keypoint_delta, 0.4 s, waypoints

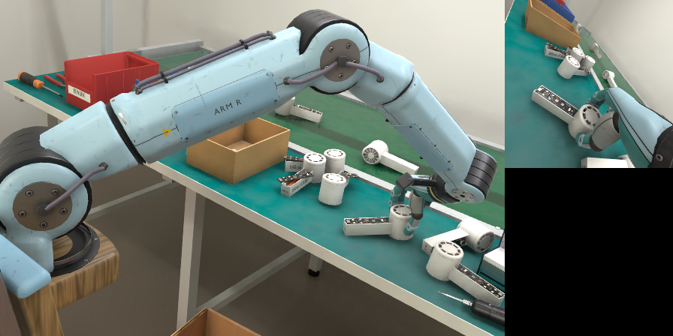R 381 584 1051, -4 98 20, -18 -21 96, 48, tips 15 14 124, 24 77 125, 6 77 125, -10 40 63, -20 39 57. Camera 628, 5 43 90, 99 -11 0

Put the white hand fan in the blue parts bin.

R500448500497496514502503485t502522496i499488498m500488497r500500496l500501497
